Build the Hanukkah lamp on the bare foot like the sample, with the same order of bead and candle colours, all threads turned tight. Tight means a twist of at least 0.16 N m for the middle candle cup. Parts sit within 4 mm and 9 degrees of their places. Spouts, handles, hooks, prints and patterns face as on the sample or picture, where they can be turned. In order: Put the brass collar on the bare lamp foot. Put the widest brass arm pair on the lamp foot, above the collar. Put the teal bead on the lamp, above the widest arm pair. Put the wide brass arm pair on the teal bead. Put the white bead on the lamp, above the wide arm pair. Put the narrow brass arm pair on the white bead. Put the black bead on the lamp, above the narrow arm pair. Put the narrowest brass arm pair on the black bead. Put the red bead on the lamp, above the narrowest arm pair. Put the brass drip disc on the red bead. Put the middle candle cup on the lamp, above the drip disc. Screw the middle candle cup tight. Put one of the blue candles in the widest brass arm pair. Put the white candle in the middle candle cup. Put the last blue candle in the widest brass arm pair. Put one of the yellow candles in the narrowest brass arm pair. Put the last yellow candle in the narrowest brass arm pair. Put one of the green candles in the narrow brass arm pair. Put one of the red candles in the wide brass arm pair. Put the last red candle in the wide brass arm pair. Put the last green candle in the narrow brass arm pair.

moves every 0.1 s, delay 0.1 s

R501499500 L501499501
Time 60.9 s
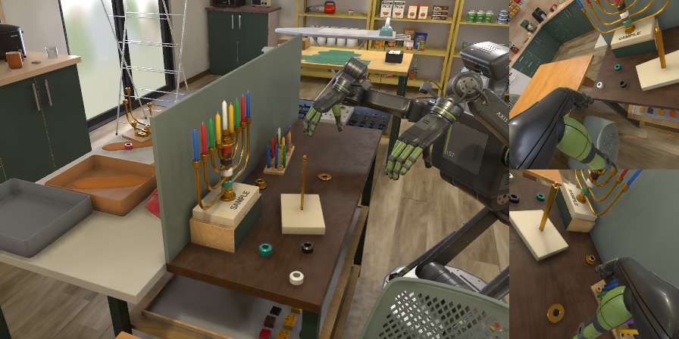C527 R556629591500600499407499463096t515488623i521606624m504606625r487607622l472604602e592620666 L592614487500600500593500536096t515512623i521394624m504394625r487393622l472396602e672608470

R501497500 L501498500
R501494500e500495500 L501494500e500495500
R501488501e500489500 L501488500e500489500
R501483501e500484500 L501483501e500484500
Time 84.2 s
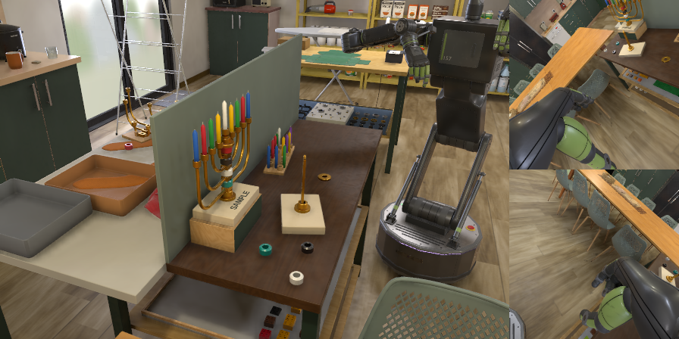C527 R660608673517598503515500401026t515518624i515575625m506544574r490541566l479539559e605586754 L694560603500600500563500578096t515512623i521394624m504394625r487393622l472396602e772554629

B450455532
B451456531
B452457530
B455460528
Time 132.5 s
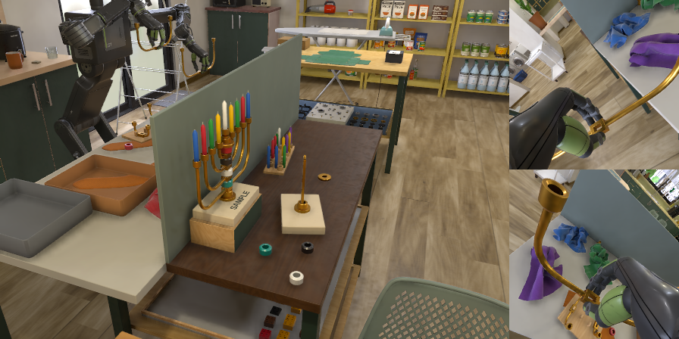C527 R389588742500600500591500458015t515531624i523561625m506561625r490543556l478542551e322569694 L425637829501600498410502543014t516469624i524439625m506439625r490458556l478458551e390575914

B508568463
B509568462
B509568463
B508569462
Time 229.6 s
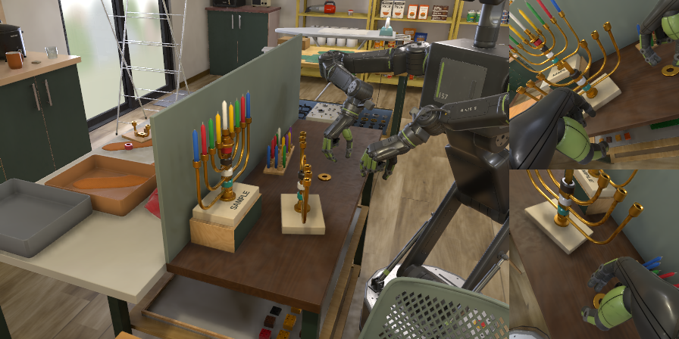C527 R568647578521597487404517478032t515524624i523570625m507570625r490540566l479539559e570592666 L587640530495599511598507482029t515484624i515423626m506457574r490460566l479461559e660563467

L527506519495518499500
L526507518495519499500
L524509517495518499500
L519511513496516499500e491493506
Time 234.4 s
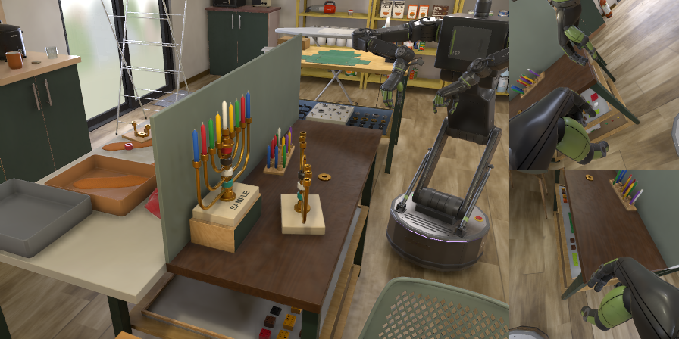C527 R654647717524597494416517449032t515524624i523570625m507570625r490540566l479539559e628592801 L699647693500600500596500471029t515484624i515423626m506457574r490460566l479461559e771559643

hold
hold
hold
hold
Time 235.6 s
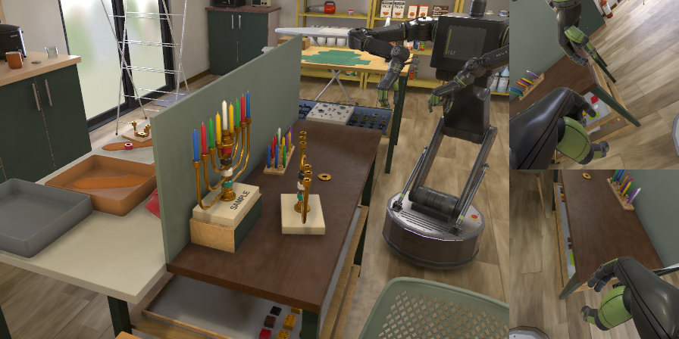C527 R649647721523597495416517448032t515524624i523570625m507570625r490540566l479539559e624592804 L694647696500600501596500471029t515484624i515423626m506457574r490460566l479461559e768559647

B501475502
B501472502
B501470502
B501467502
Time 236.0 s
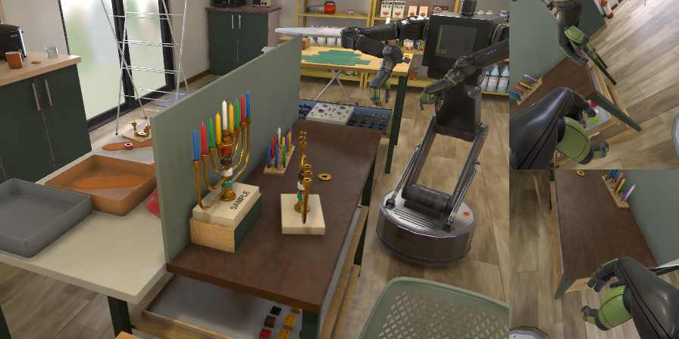C527 R641647728523597495417517448032t515524624i523570625m507570625r490540566l479539559e616592811 L686647703500600501596500472029t515484624i515423626m506457574r490460566l479461559e760559654

B501464503
B501462503
B501460503
B501457503
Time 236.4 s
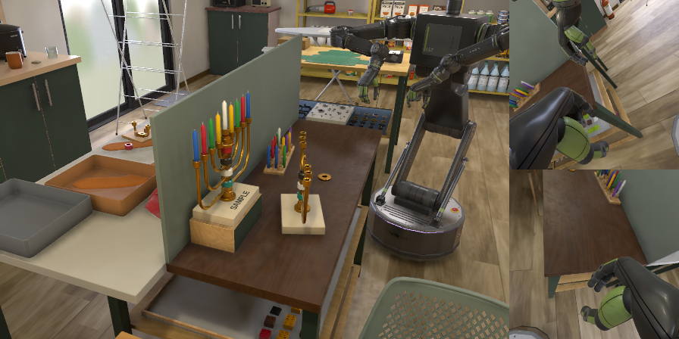C527 R629647737524597495417517447032t515524624i523570625m507570625r490540566l479539559e604592820 L675647713500600500596500473029t515484624i515423626m506457574r490460566l479461559e750559664

B501455504
B501452504
B502450504
B502448504
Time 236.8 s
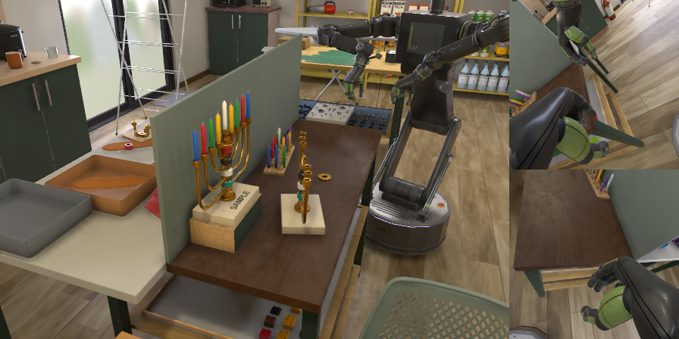C527 R615647749524597495418517446032t515524624i523570625m507570625r490540566l479539559e589592831 L661647726500600501596500474029t515484624i515423626m506457574r490460566l479461559e737559677

B502446504
B501444504
B501443504
B502441505
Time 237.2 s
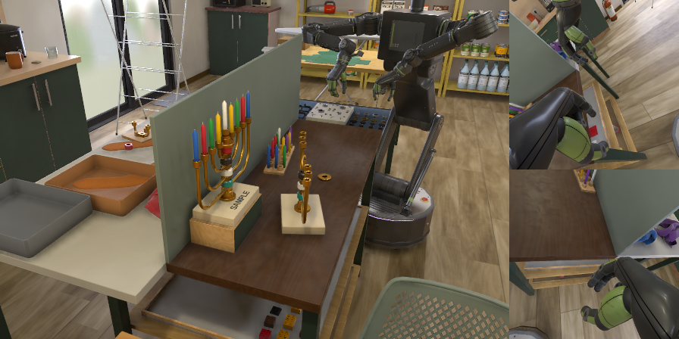C527 R597647763524597495418517445032t515524624i523570625m507570625r490540566l479539559e570592845 L643647740500600500597500475029t515484624i515423626m506457574r490460566l479461559e720559692

B502439505
B502438505
B502436505
B502435505
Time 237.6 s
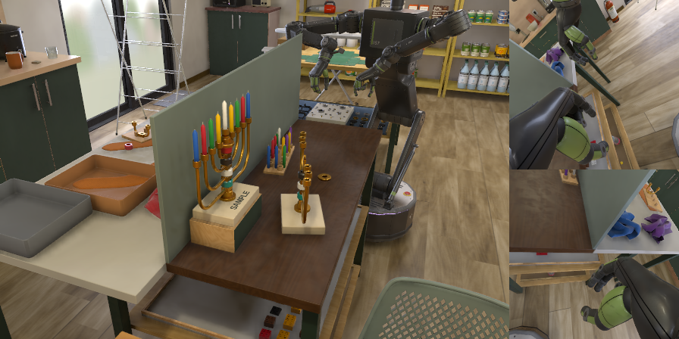C527 R577647778524597496419517444032t515524624i523570625m507570625r490540566l479539559e550592859 L624647756500600501597500476029t515484624i515423626m506457574r490460566l479461559e702559709

B502434505
B502433505
B502432505
B502433505
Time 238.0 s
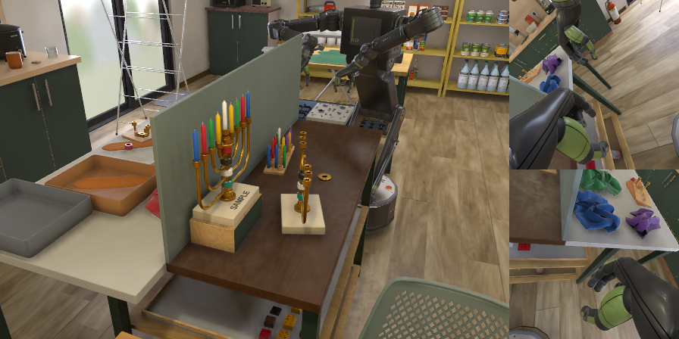C527 R556647795524597496420517443032t515524624i523570625m507570625r490540566l479539559e527592875 L602647774500600500598500478029t515484624i515423626m506457574r490460566l479461559e681559727

B502431506
B502431506
B502430505
B502431505
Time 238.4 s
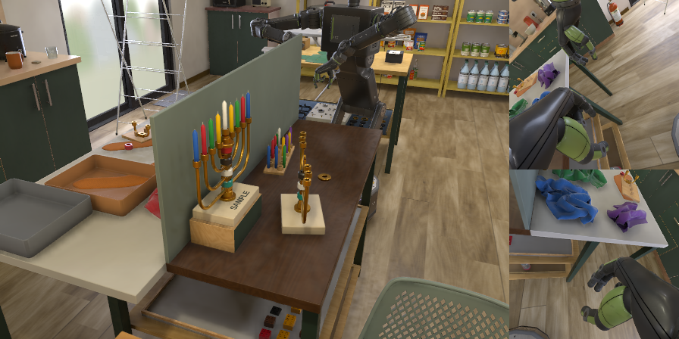C527 R530647814524597497421517441032t515524624i523570625m507570625r490540566l479539559e497592895 L577647793500600500598500480029t515484624i515423626m506457574r490460566l479461559e654559751

B502430505
B502431506
B502431506
B502431505
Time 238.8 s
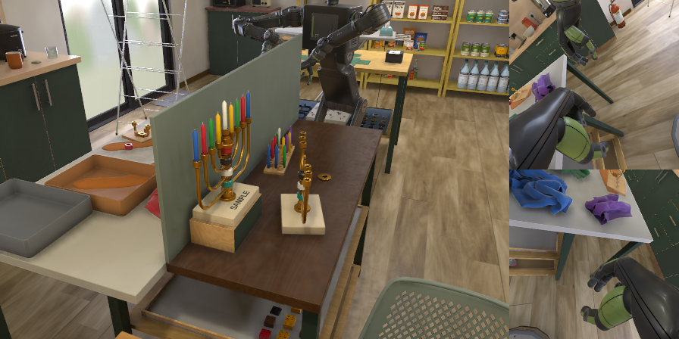C527 R506647830524597497422517440032t515524624i523570625m507570625r490540566l479539559e472592911 L554647810500600500598500481029t515484624i515423626m506457574r490460566l479461559e631559769

B502431505
B502432505
B502433505
B502434505
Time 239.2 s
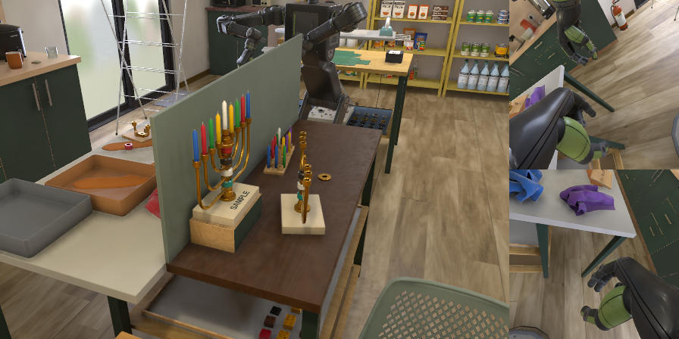C527 R483647846524597497423517439032t515524624i523570625m507570625r490540566l479539559e447592926 L530647827500600500598500483029t515484624i515423626m506457574r490460566l479461559e609559787

B502434506
B502435505
B502437505
B502439505
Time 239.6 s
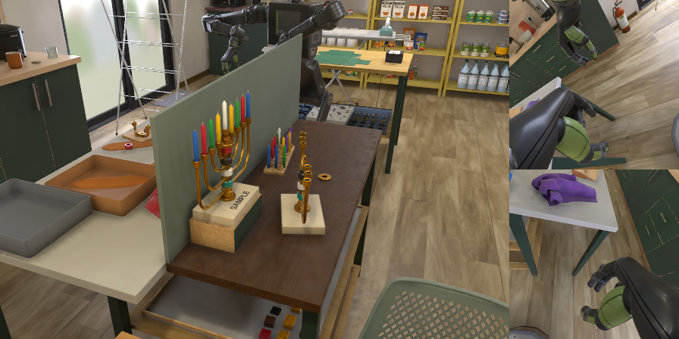C527 R461647860524597498424517438032t515524624i523570625m507570625r490540566l479539559e424592940 L508647842500600500599500484029t515484624i515423626m506457574r490460566l479461559e587559803

B502440505
B502442504
B502443504
B501445504
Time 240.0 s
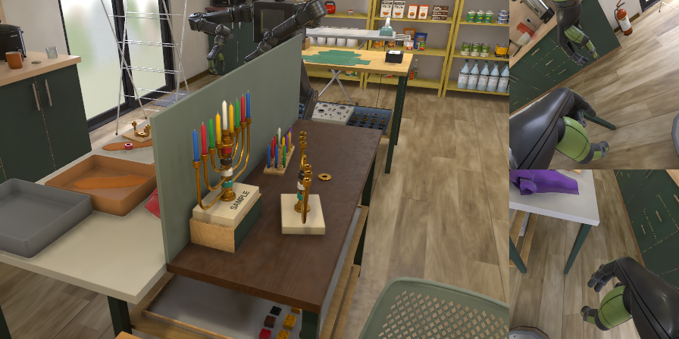C527 R440647873524597498425517436032t515524624i523570625m507570625r490540566l479539559e402592952 L488647855500600500599500486029t515484624i515423626m506457574r490460566l479461559e568559818

B501447504
B501450504
B502451504
B502453504
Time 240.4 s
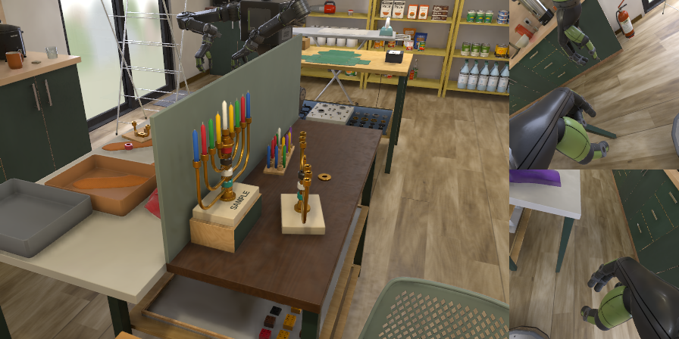C527 R422647884524597498426517436032t515524624i523570625m507570625r490540566l479539559e383592963 L471647867500600500599500487029t515484624i515423626m506457574r490460566l479461559e551559830

B501455504
B501458503
B501461503
B501463503
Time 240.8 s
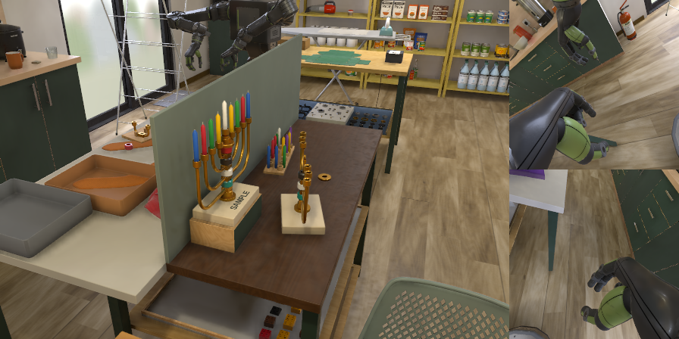C527 R409647892524597498426517435032t515524624i523570625m507570625r490540566l479539559e371592969 L457647875500600500599500488029t515484624i515423626m506457574r490460566l479461559e539559838

B501465503
B501468502
B501471502
B501474502
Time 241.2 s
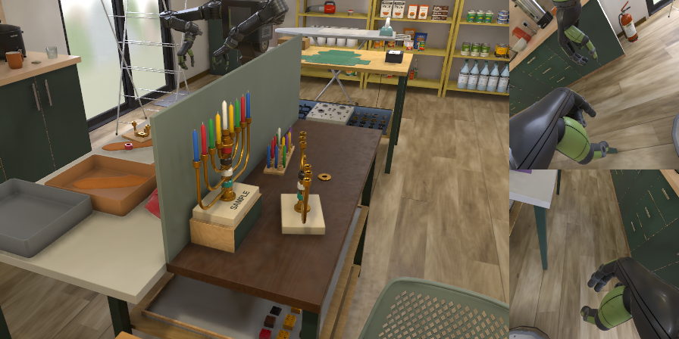C527 R395647900524597499427517434032t515524624i523570625m507570625r490540566l479539559e355592978 L444647884500600500599500489029t515484624i515423626m506457574r490460566l479461559e525559848

B501477502
B500480502
B500482501
B500485501
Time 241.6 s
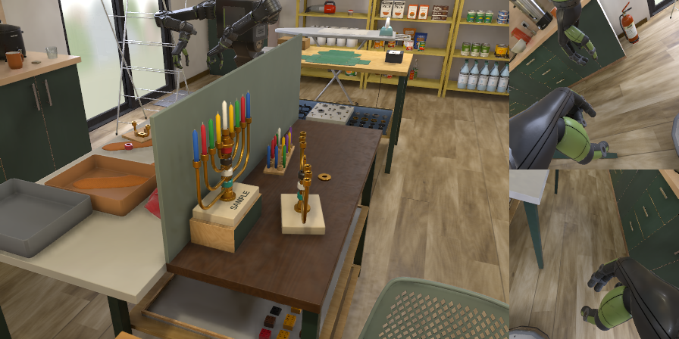C527 R388647904524597499427517434032t515524624i523570625m507570625r490540566l479539559e347592982 L437647888500600500599500489029t515484624i515423626m506457574r490460566l479461559e518559853

B500488501
B500492501
B501494500
hold
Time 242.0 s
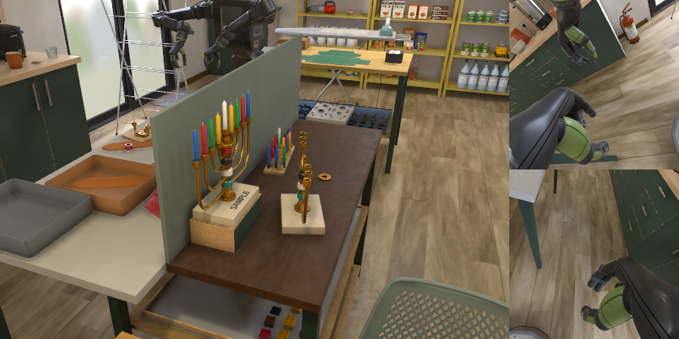C527 R385647906524597499427517434032t515524624i523570625m507570625r490540566l479539559e344592983 L434647890500600500599500489029t515484624i515423626m506457574r490460566l479461559e515559855

hold
hold
hold
L501499501
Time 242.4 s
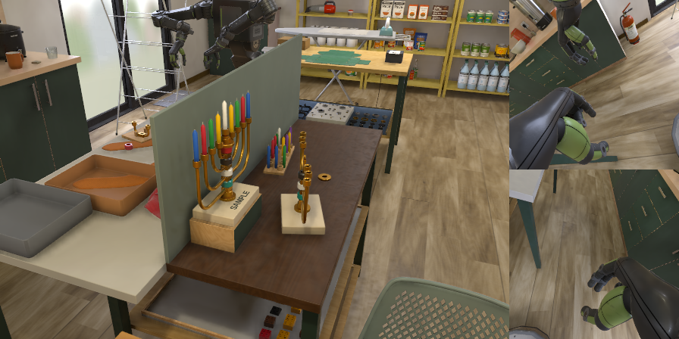C527 R385647906524597499427517434032t515524624i523570625m507570625r490540566l479539559e344592984 L433647890500600500599500489029t515484624i515423626m506457574r490460566l479461559e514559855

hold
hold
hold
B502498502
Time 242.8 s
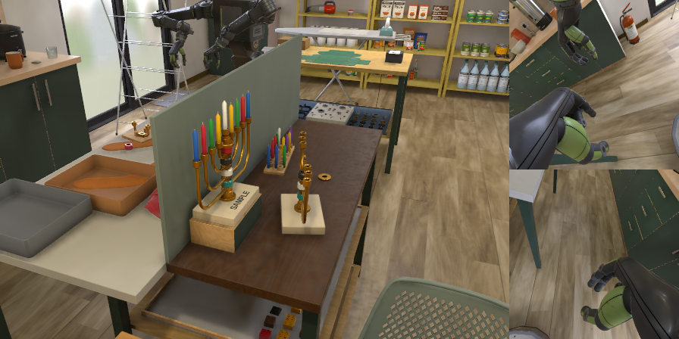C527 R385647906524597499427517434032t515524624i523570625m507570625r490540566l479539559e344592984 L433647890500600500599500489029t515484624i515423626m506457574r490460566l479461559e514559855

B506494505
B510490509
B513487513
B517484516
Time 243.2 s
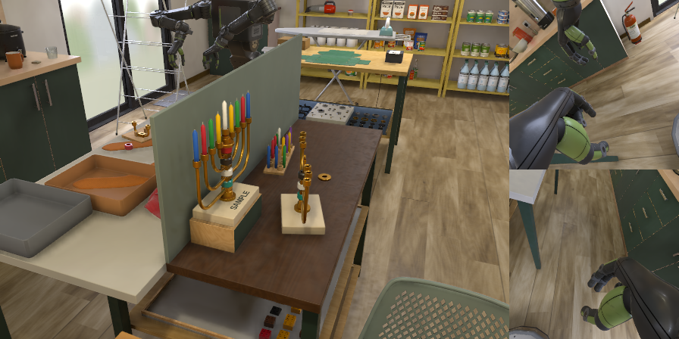C527 R382647903524597499428517432032t515524624i523570625m507570625r490540566l479539559e340592981 L431647888500600500600500491029t515484624i515423626m506457574r490460566l479461559e513559855

B520480519
B523477521
B527474525
B530471528
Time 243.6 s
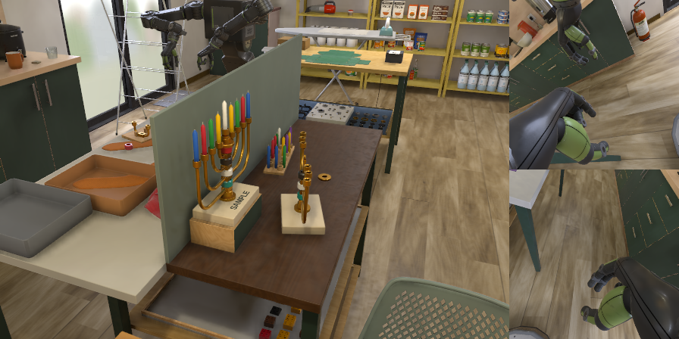C527 R374647895524597501433517428032t515524624i523570625m507570625r490540566l479539559e329592971 L424647883500600500600500497029t515484624i515423626m506457574r490460566l479461559e507559855

B533469531
B536466533
B539464535
B542461538
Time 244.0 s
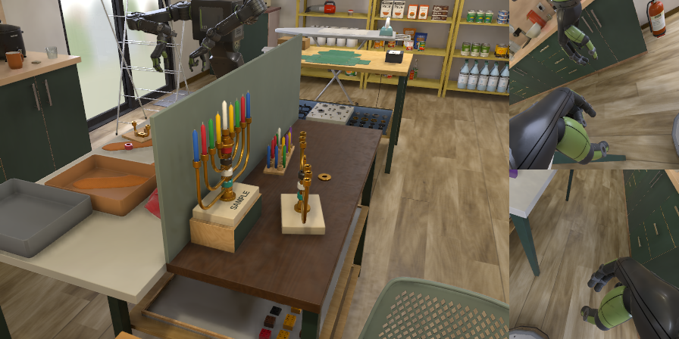C527 R362647881524597503440517422032t515524624i523570625m507570625r490540566l479539559e310592953 L412647873500600500600500507029t515484624i515423626m506457574r490460566l479461559e499559853

B544459540
B546457542
B548455545
B550454546
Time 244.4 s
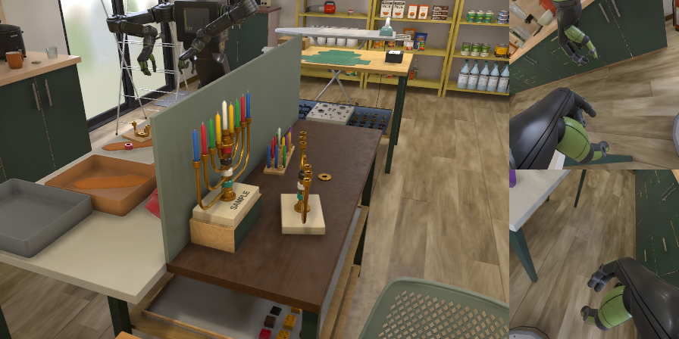C527 R346647857523597506451517414032t515524624i523570625m507570625r490540566l479539559e283592918 L398647857500600500598500521029t515484624i515423626m506457574r490460566l479461559e485559849

B551453547
B553451548
B554450549
B554450549
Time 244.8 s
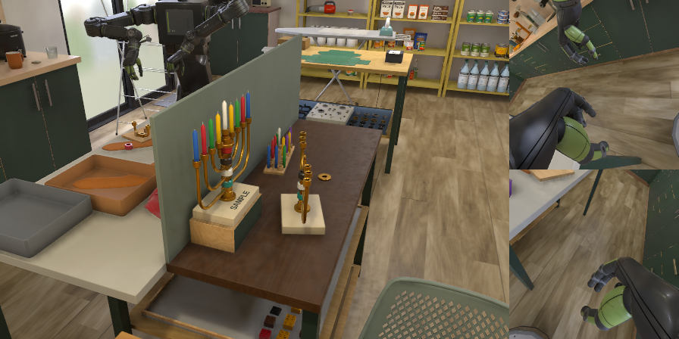C527 R336647835522597509463517409032t515524624i523570625m507570625r490540566l479539559e268592892 L386647841500600500594500533029t515484624i515423626m506457574r490460566l479461559e476559845

B555450550
B555450550
B555449550
B555449550
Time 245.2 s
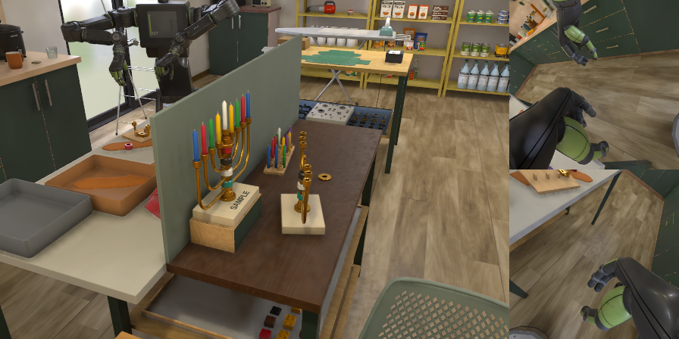C527 R326647803520597513478517404032t515524624i523570625m507570625r490540566l479539559e248592843 L375647818500600500588500548029t515484624i515423626m506457574r490460566l479461559e461559836

B555450550
B554451549
B553452548
B551453546
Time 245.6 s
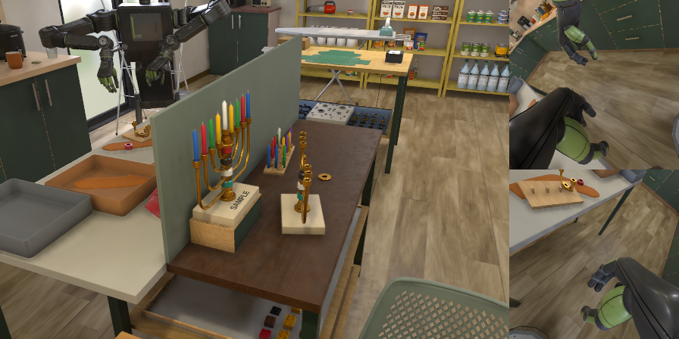C527 R322647777519597516491517402032t515524624i523570625m507570625r490540566l479539559e240592811 L368647798500600501580500559029t515484624i515423626m506457574r490460566l479461559e453559828

B550454546
B548455544
B545457542
B544459540
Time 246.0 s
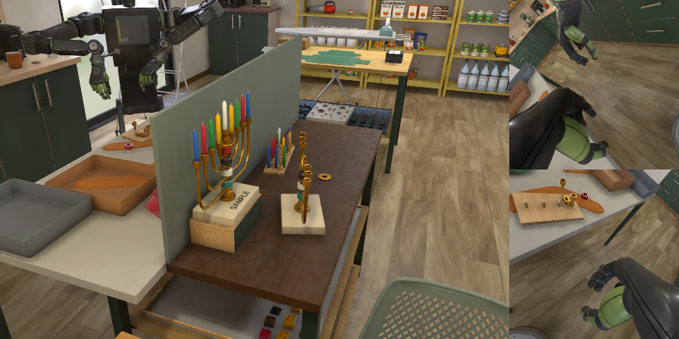C527 R322647747516597518506517402032t515524624i523570625m507570625r490540566l479539559e236592764 L365647775500600500571500571029t515484624i515423626m506457574r490460566l479461559e442559817

B542461538
B539464536
B536466534
B533469531
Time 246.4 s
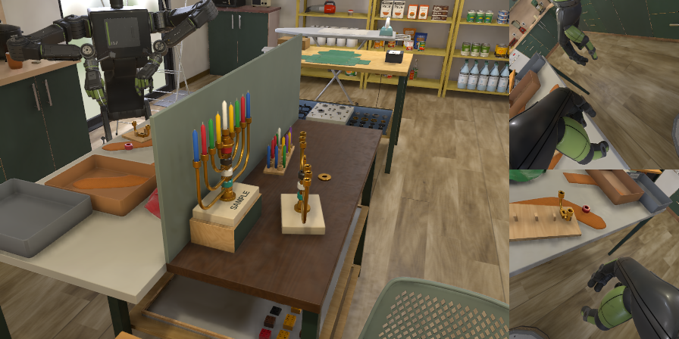C527 R325648725514597520517518403032t515524624i523570625m507570625r490540566l479539559e237592733 L364647758500600501562500578029t515484624i515423626m506457574r490460566l479461559e437559808

B530471528
B526475524
B523477521
B519481518
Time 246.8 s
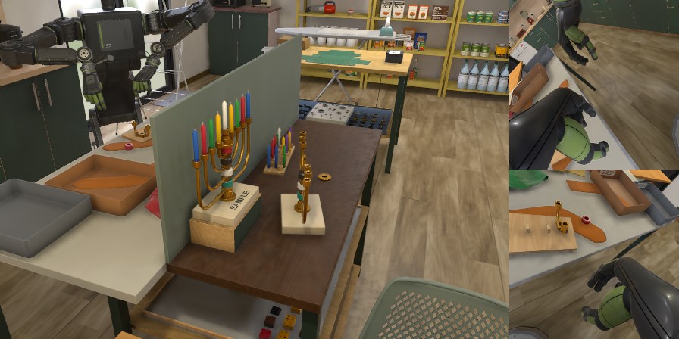C527 R328647711512597521524518405032t515524624i523570625m507570625r490540566l479539559e240592711 L365647746500600500556500583029t515484624i515423626m506457574r490460566l479461559e434559802

B516484515
B513488512
B509491509
B505495505
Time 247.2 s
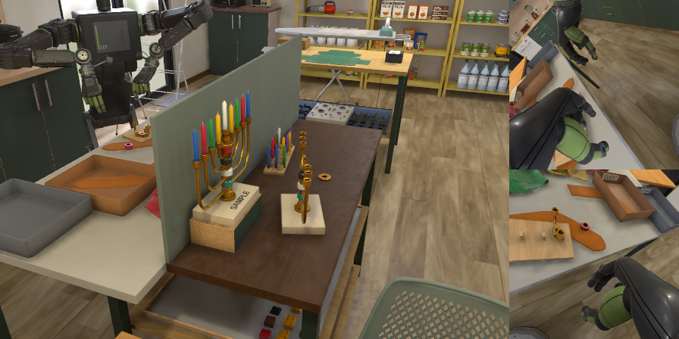C527 R330647704512597521528517406032t515524624i523570625m507570625r490540566l479539559e242592702 L366647741500600500553500585029t515484624i515423626m506457574r490460566l479461559e433559799

hold
hold
hold
hold
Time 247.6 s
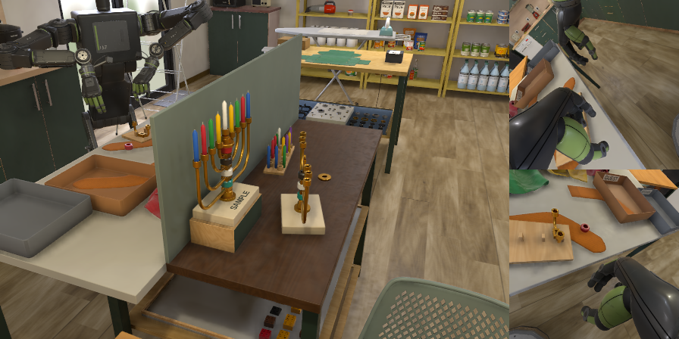C527 R330647703512597521528517406032t515524624i523570625m507570625r490540566l479539559e243592700 L366647740500600500553500585029t515484624i515423626m506457574r490460566l479461559e432559798

hold
hold
Rt500495501i500506502m499495497
Rt499484502i497518503m498482485
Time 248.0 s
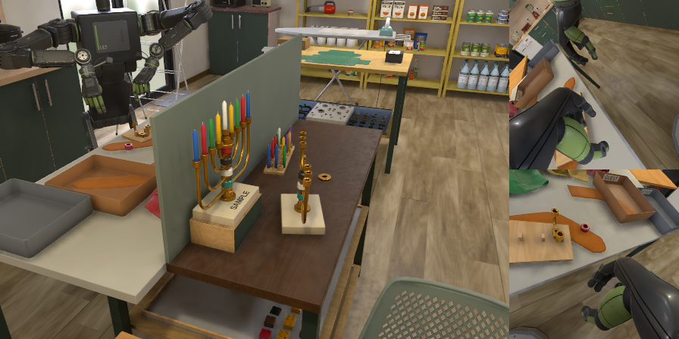C527 R330647703511597521528517406033t515523625i523572626m506569625r490540566l479539559e242592700 L366647740500600500553500585029t515484624i515423626m506457574r490460566l479461559e432559798

Rt500473500i496526500m499475467
Rt500471497i495527496m501482459
Rt500480497i494517496m501493468
Rm501498486
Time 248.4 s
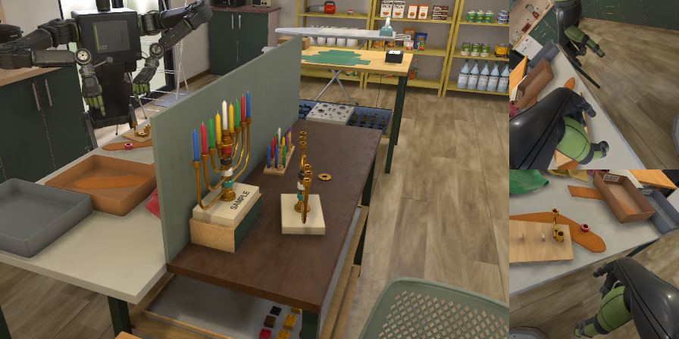C527 R330647703511597521528517406068t515491624i518604624m506544580r490540566l479539559e242592700 L366647740500600500553500585029t515484624i515423626m506457574r490460566l479461559e432559798

Rm500499494
Rm500500497
R502499499t500506502i500494502 L500499499
R508501491t500516501i500489501 L500499491
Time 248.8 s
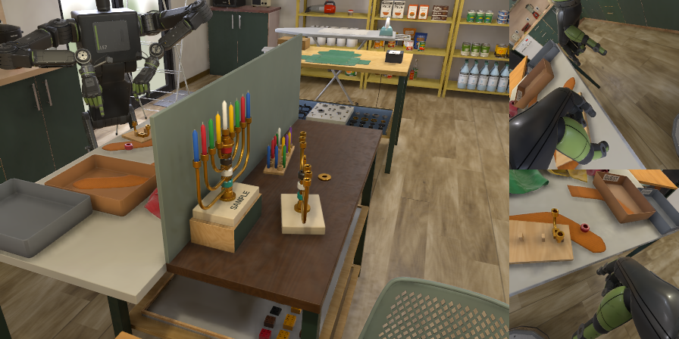C527 R330647703511597521528517406071t515488623i515605624m506543574r490540566l479539559e242592700 L366647740500600500553500585029t515484624i515423626m506457574r490460566l479461559e432559798

R516504482i500488501 L501500481
R524507471t500510500i500489500 L502504470
R529509463t500509500i500488500 L503507463500499500500e490510478
R531509461t500504500i500495500 L503509461e492519479
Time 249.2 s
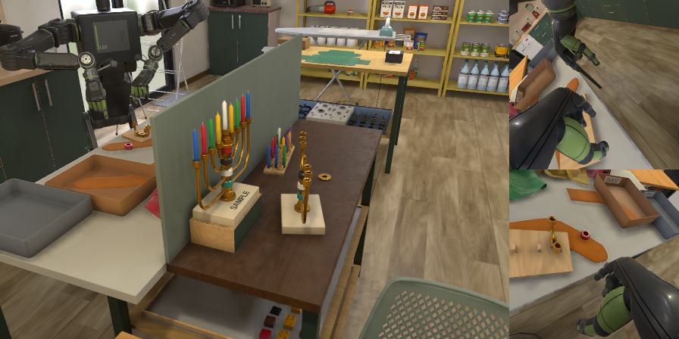C527 R338650693511597522528518406047t515505625i515589626m506544574r490540566l479539559e248593698 L367649730500600501553500585029t515484624i515423626m506457574r490460566l479461559e428558792

R532509462t500510500i500492500m500500498r500500498l500500498 L502509465499499500500
R533509462t500501500i500498500m501500500r500501500l500499500 L501507474
R532509462t500507499i500491499m500500499r500500499l500500499 L501505483e494510489
R532509461t500499500i500501500m500500501r500500501l500500501 L501503492e499509496
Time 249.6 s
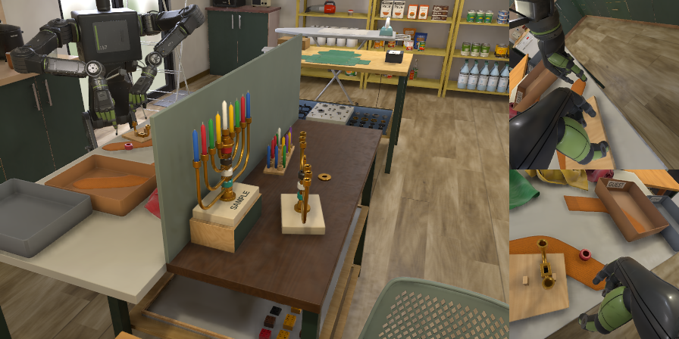C527 R354655673511597522528518406034t515513625i515580625m507544573r490540565l479539559e265595696 L367653715500600500552500586029t515484624i515423626m506457574r490460566l479461559e424564783

R532510462
R532513463t500497500
R528516467499500499500
R517519479
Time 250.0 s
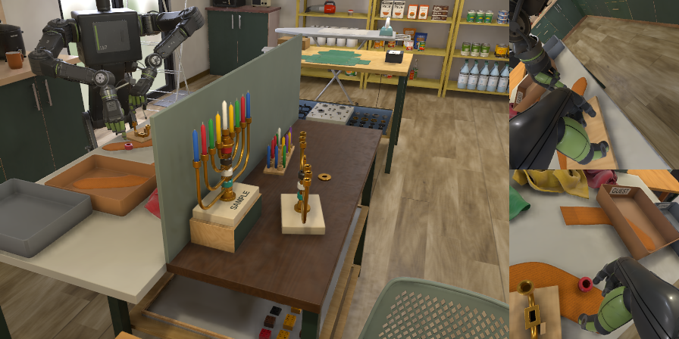C527 R366660659511597522528518406036t515512625i515582626m506544574r490540566l478539559e278597697 L368653714500600500552500586029t515484624i515423626m506457574r490460566l479461559e424565783

R507518491
R501511499
hold
hold
